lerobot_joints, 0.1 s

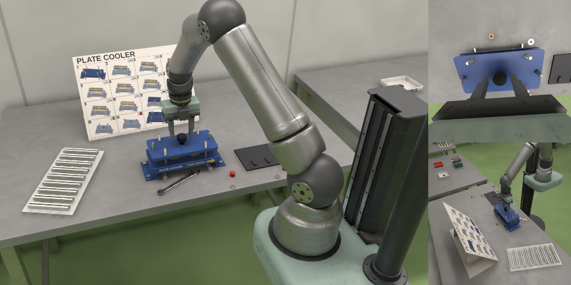R joints 58 39 -21 99 19 45 2, 197 -511 123, 0 0 -100, -100 0 0, 50. Torso joints 573. Camera 461 558 856, -27 -77 -57, -95 32 2
{"j1.pos": 57.6, "j2.pos": 39.1, "j3.pos": -20.9, "j4.pos": 99.3, "j5.pos": 18.8, "j6.pos": 45.2, "j7.pos": 2.2, "grip.pos": 46, "t1.pos": 572.6}

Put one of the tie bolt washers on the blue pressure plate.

{"j1.pos": 56.9, "j2.pos": 34.4, "j3.pos": -22.3, "j4.pos": 103.8, "j5.pos": 17.8, "j6.pos": 45.4, "j7.pos": 2.5, "grip.pos": 46, "t1.pos": 572.6}
